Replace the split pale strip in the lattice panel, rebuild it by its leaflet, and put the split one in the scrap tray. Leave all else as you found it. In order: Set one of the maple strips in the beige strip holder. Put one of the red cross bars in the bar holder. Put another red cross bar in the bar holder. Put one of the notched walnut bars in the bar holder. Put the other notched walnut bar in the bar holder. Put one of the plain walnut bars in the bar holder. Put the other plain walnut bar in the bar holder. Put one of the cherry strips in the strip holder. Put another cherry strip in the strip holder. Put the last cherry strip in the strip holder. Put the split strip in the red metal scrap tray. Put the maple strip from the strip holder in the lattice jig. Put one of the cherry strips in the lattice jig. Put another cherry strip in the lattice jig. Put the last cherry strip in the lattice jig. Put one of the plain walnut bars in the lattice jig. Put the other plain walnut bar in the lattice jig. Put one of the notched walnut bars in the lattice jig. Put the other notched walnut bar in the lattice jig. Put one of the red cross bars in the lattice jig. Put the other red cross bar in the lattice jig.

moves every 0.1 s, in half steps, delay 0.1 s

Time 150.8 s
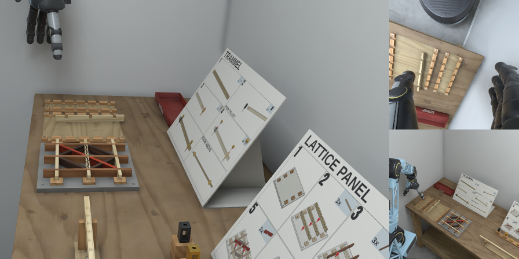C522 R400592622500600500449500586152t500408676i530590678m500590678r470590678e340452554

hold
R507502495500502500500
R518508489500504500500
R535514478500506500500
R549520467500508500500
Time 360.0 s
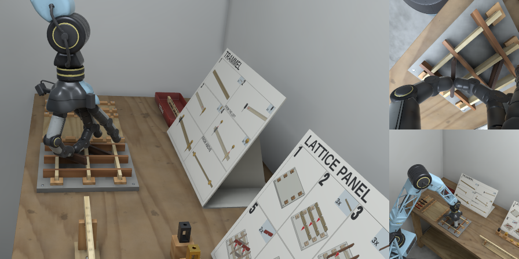C522 R443629518507600495552500585000t500485659i530618662m500509661r470619661e372465525

R495502505
R496502503500500502500
R498504500503500506500
R500506500506500509500
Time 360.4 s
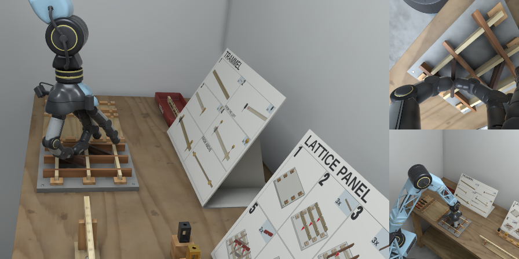C522 R442630518507600495552501585000t500485658i530618662m500509661r470619661e373465525

R500508500506500511500
R500510500506500509500
R500510500
R500512500
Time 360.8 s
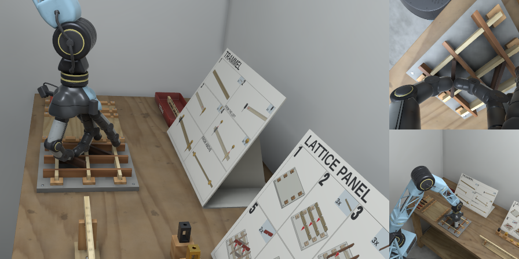C522 R443631518500600499552501586000t500485658i530618662m500509661r470619661e375467521

R500512500
R500512500
R500510500
R500508500i500506495r500505496
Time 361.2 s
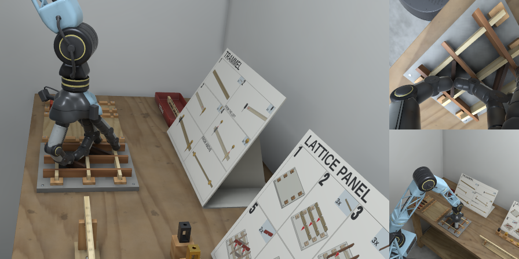C522 R443633518500600500552500586000t500485658i530619662m500509661r470619661e377469521

Ri500507494r500507494
Ri500507494r500507493
Ri500505495r500506494
Ri500502498r500501499
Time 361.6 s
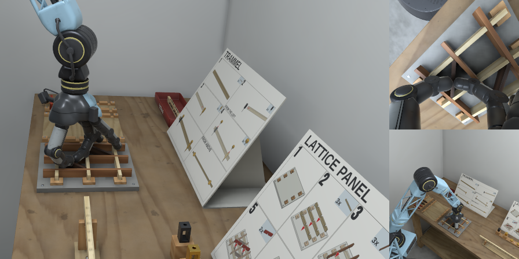C522 R443634518500600500552500585000t500485658i530625656m500509661r470625656e378469520

Rt500507496m500489494r500499502
Rt500502499i500499501m500496498r500498502
Rt500499500m500501500r500499501
hold
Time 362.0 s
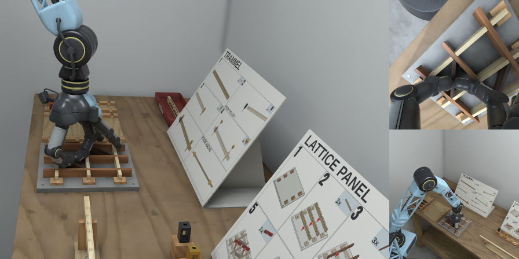C522 R443634518500600500552500586000t500485658i530627654m500509661r470626656e378469521

Rt500498500
Rm500502500
Rt500496500m500504500
Rt500494500i500499501m500508500
Ri500499502m500508500r500499501
Rt500497499m500505499
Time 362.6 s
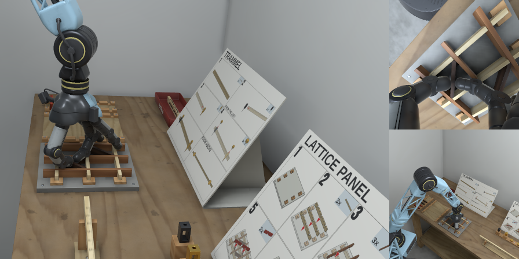C522 R443634518500600500552500585011t500480658i530626655m500515661r470626656e378469521

Ri500498502
hold
Ri500502499
Ri500504496
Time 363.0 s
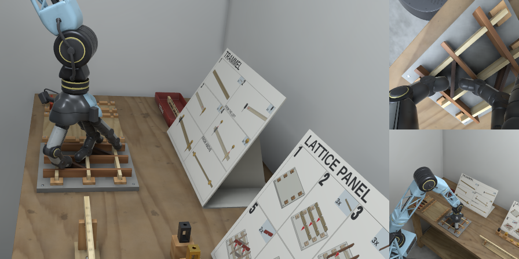C522 R443634518500600500552500585016t500479657i530624658m500518660r470625656e378469520

R500498500t500500501i500502498
R500486500i500499501
R499472504500502500500i500498502
R496460523500506500500
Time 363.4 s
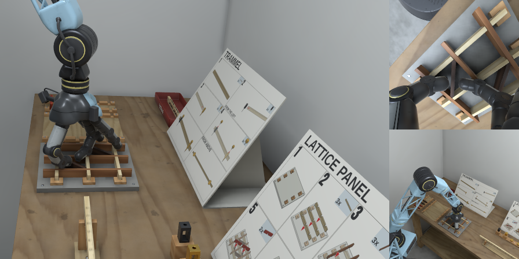C522 R443632518500600500552500585016t500479658i530626656m500518660r470625656e376468521

R494458548500508500500
R491470575500514502500
R488486593500518502500
R488496604500520500500
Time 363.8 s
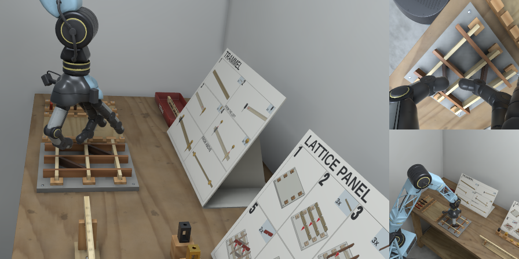C522 R441625527500600500558500582016t500479658i530625657m500518660r470625656e372464527

R486500606500520500500
R488500606500520500500
R490500605502520500500
R488500606502520500500
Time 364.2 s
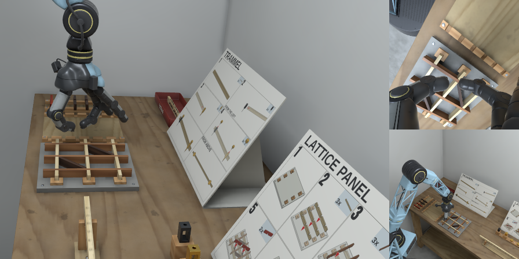C522 R439625550500600499569501572016t500479658i530625657m500518660r470625656e371463539

R486500604500520500500
R486500606500520500500
R488500606502520500500
R488498604502518500500
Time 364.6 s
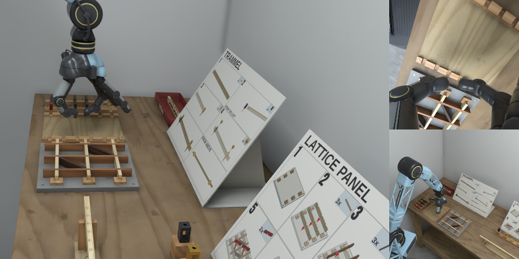C522 R435625575500600499581501559016t500479658i530625657m500518660r470625656e370463554

R486500604502518500500
R486500606502520500500
R488500606500520500500
R488500604500520500500
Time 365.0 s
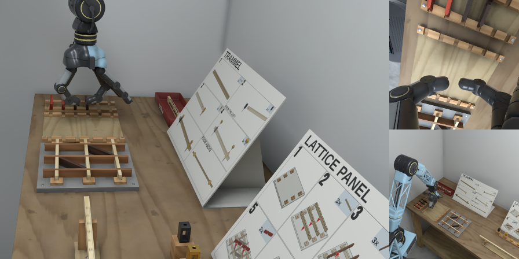C522 R433625595500600500588500548016t500479658i530625657m500518660r470625656e370464563

R486500606502520500500
R486500604502520500500
R489502601502518500500
R489510589502516500500
